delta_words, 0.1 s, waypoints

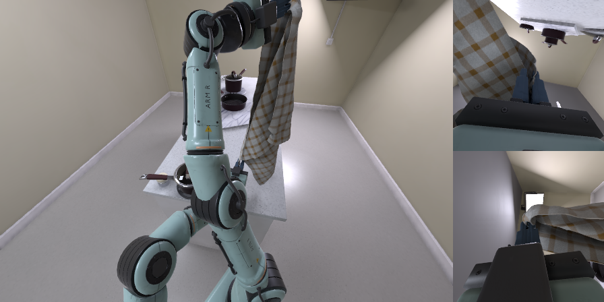R 129 -1 470, 77 -21 60, 27 96 -1, 3. L 69 542 485, 29 7 96, -96 0 29, 9. Camera 1623, 0 69 72, 100 0 0

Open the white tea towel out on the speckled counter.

R left 1 ccw 1 open 3 L left 1 near 1 tipaway 0 close 9
